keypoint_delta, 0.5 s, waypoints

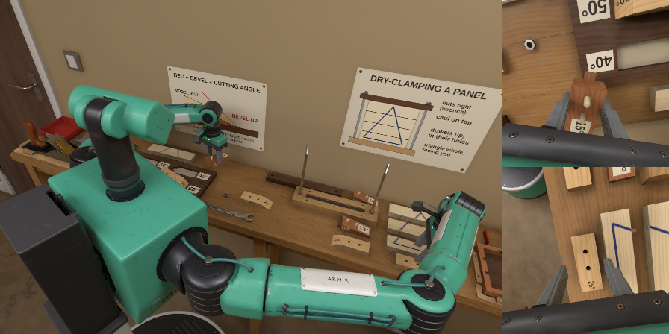R 533 807 619, -20 98 8, 35 0 93, 54. L -128 793 1048, 2 100 0, -75 1 66, 43. Base. Camera 885, 1 62 78, 100 -2 0

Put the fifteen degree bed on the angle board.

R500500499 L406505507542499512456501489 B500500500
